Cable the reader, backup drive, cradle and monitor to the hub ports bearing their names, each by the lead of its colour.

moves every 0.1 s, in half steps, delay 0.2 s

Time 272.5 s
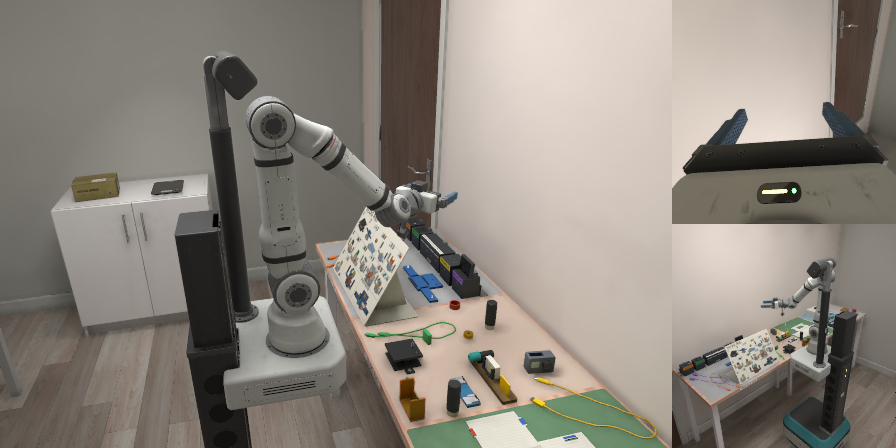C523 R568616584561507579421495561110e464552519

hold
B500500502
B500500506
B500500514
B500500524
B500500535
R499500503 B500500543
B500500553
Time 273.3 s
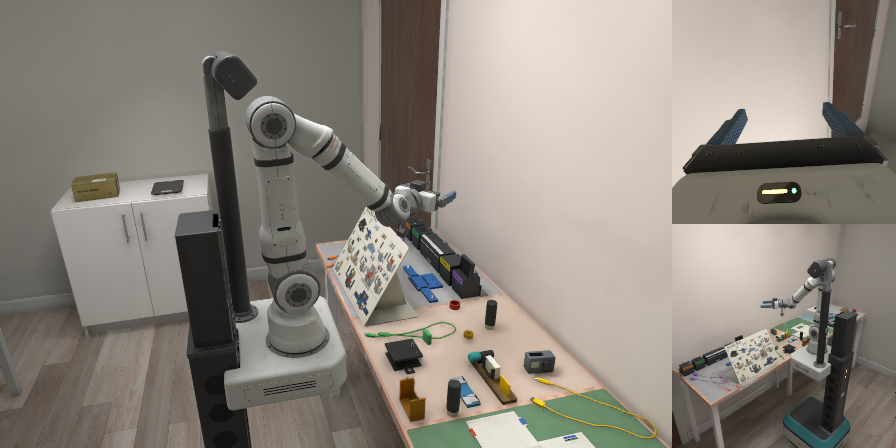C523 R566616586559507581419495559110e464552519

B500500562
B501500571
R500500500 B501500578
R498500501 B501500586
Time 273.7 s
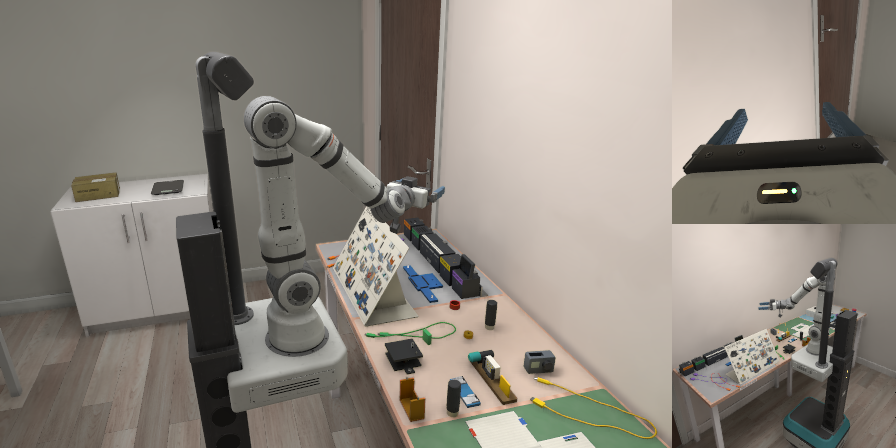C523 R560616596551507585415495552110e464552520

R498500501 B500500594
B500501601
B501501607
B501501613
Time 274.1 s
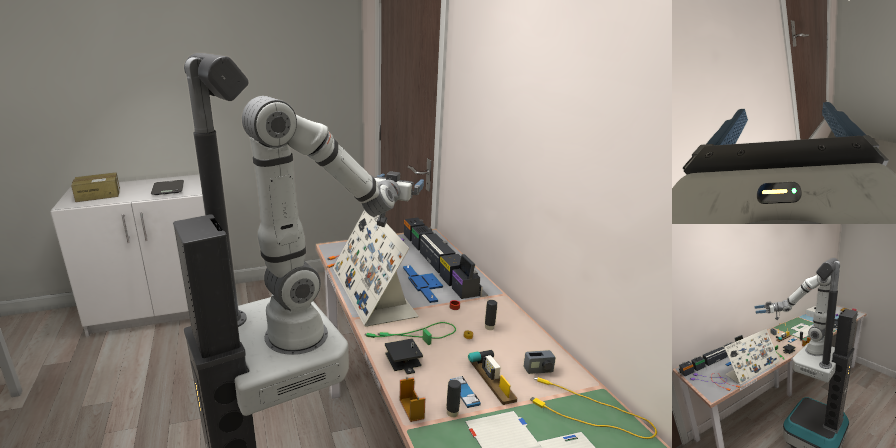C523 R546616612537507593407495537110e463552521

R498500501500498500500 B500501618
B501501623
B501501626
B499500628
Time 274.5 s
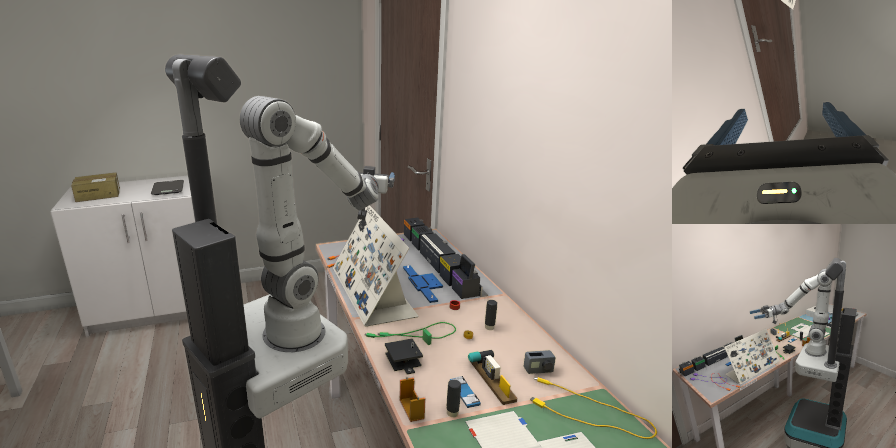C523 R524616628516507598402495517110e462552522

B499501631
B502504628
B498500622
B497499620
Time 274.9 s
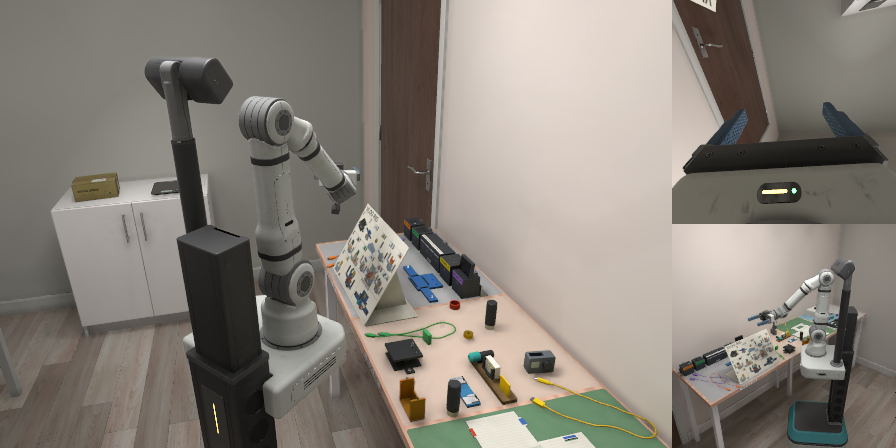C523 R487616644486507599401495486110e460552525

B500505614
B500503611
B498498604
B501503601
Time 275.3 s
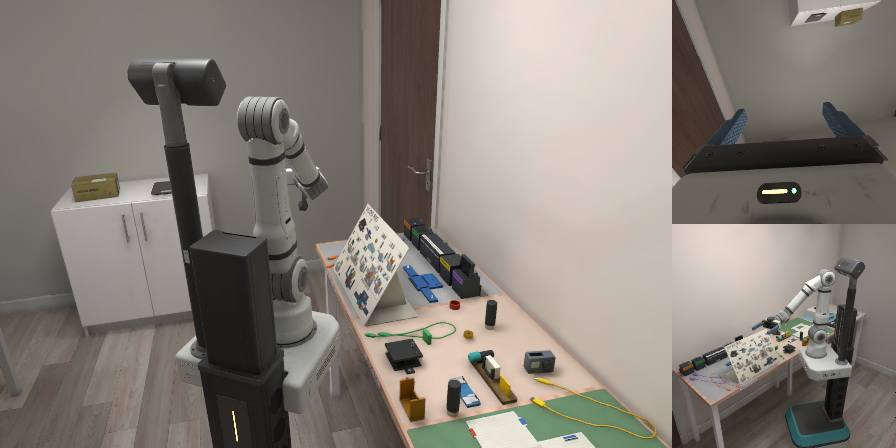C523 R456616649463507593407495463110e458552526

R491506512 B501503598
B498498589
R518490485 B499501588
B501504582
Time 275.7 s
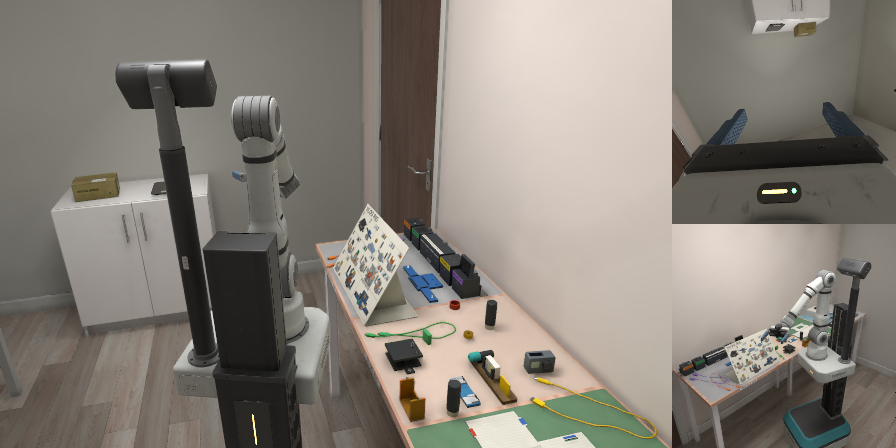C523 R424618647442508581418495443110e457552526

B498500574
B498499570
B500503563
B498501556
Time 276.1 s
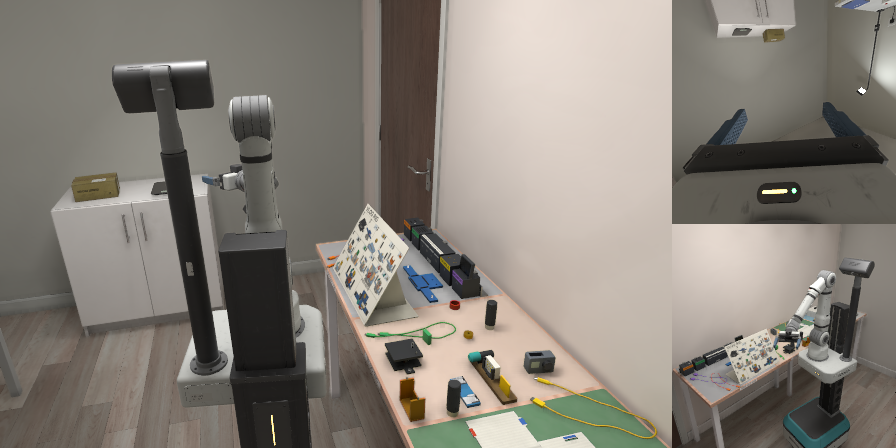C523 R402617638428508569431495428110e456552527

R504498501 B498500550
B499502542
B499502535
R499502503500502500500 B499501526
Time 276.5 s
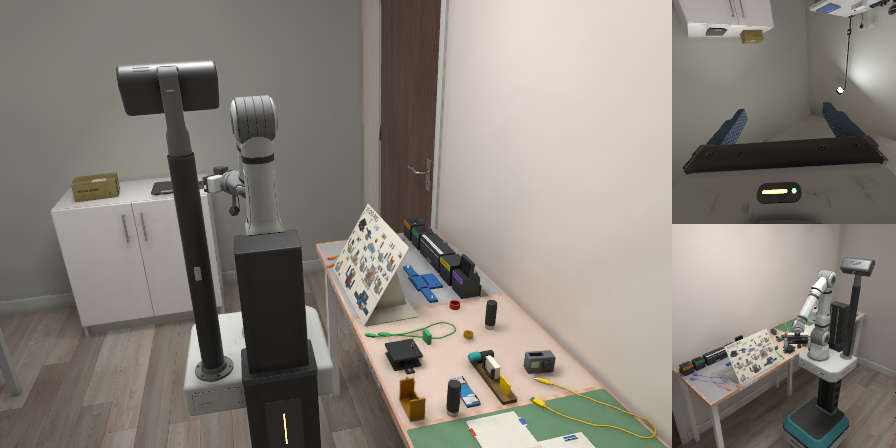C523 R388616629420507559441495420110e454552526

hold
R500500500 B495501510
B485501504
B473501500
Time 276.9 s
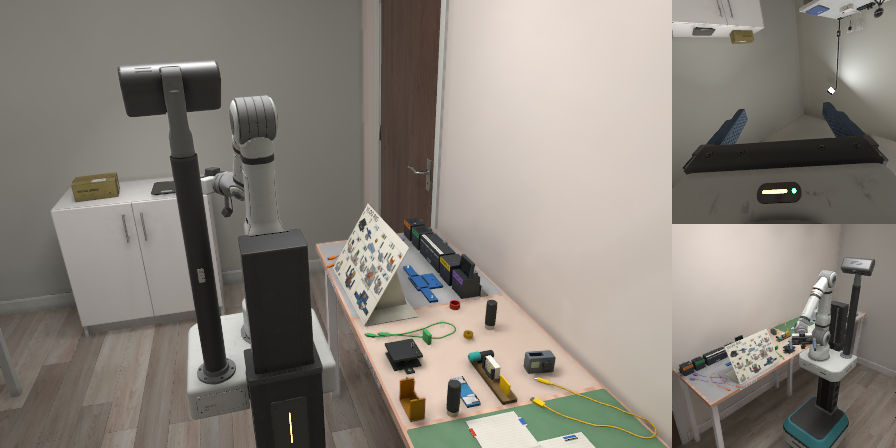C523 R383616626418507556443495418110e454552526

B463501497
B455500495
B451500493
B449500491
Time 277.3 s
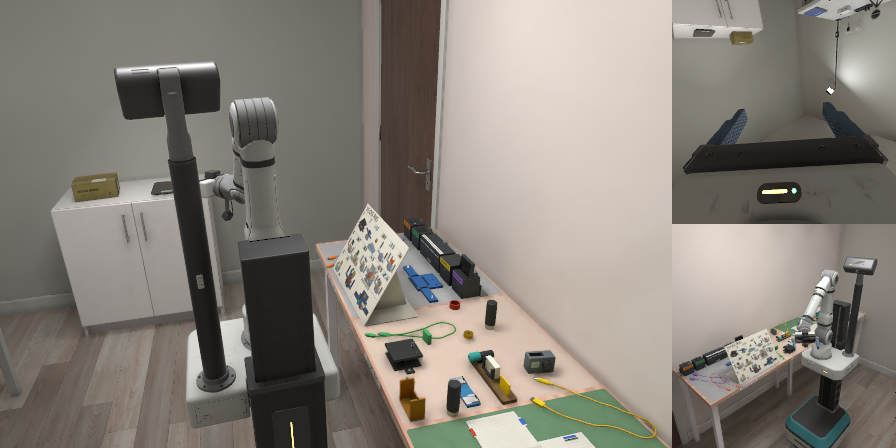C523 R386616616418507557443495418110e457552512

B450500490
R501502502 B455500490
B462500491
B472500493
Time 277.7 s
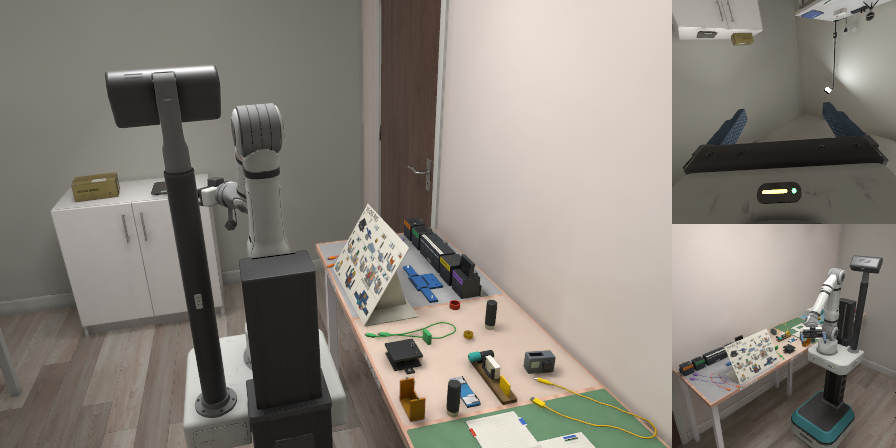C523 R394616597419507559441495419110e462552493

B484500496
hold
hold
hold
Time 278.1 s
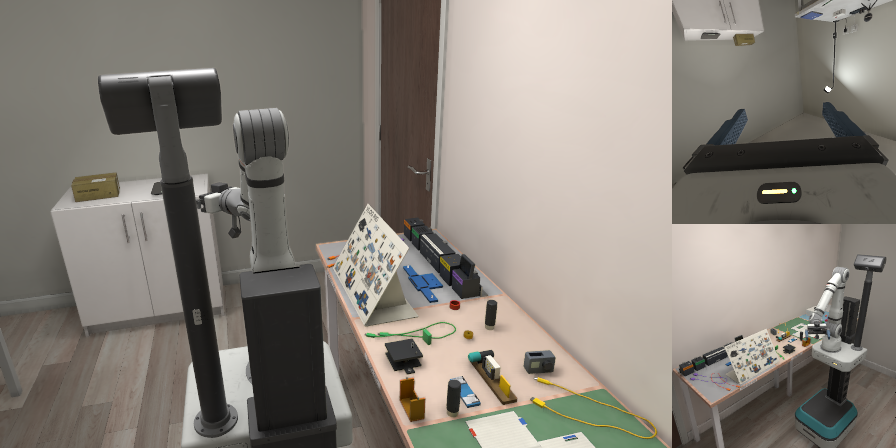C523 R398616588420507560440495420110e464552486

hold
hold
hold
R500504500 B500500500
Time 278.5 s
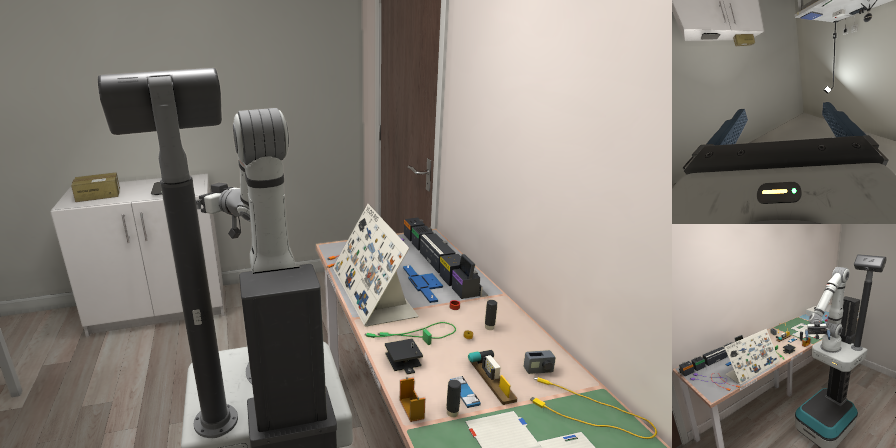C523 R398616589420507560440495420110e464552486

R500516500e500518500
R500534500e500536500
R500550500e499546503
R500554500e497544510
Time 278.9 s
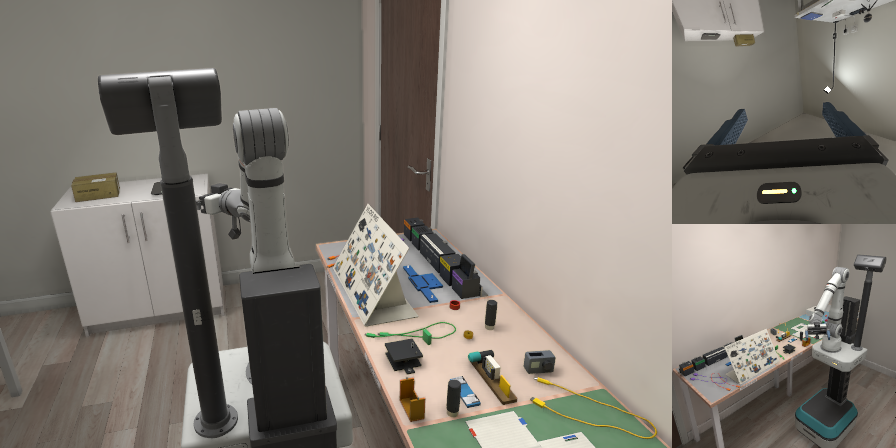C523 R398619589420507560440495420110e464555486

R500550500e498544507
R500546500e500544500
R500536500e503546490
R500520500e504536488
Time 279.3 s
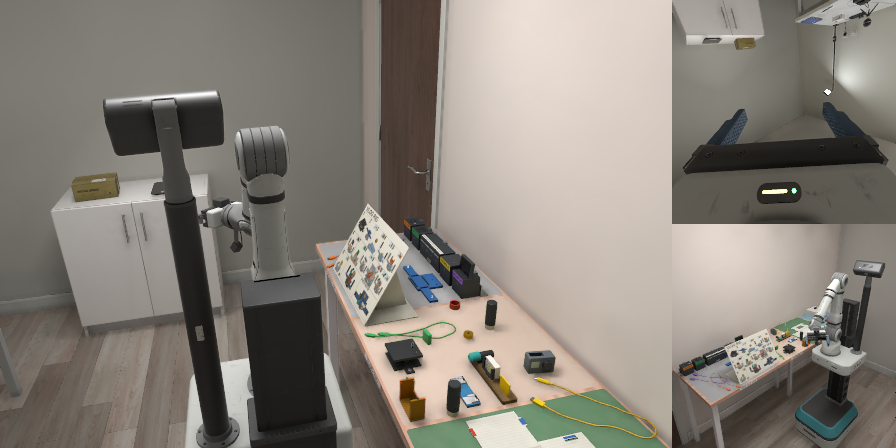C523 R398628589420507560440495420110e463562487

R500506500
hold
hold
hold
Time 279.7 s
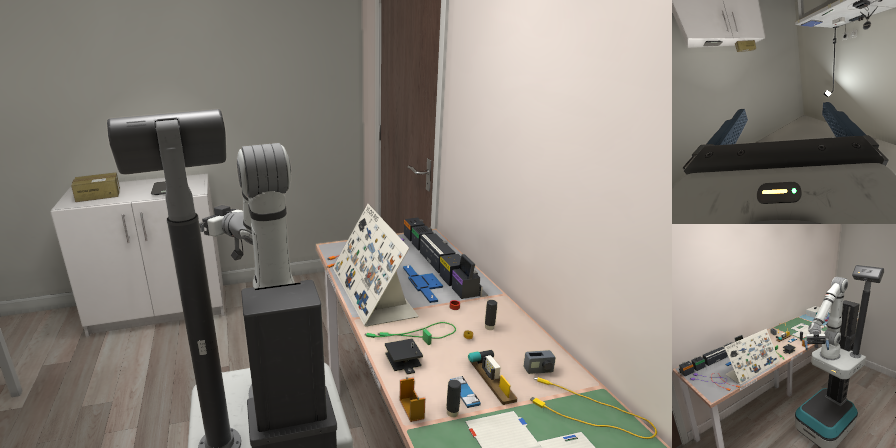C523 R398633589420507560440495420110e464569485

hold
R504500501503500497460
R512500504506500494460
R524502506515500488460
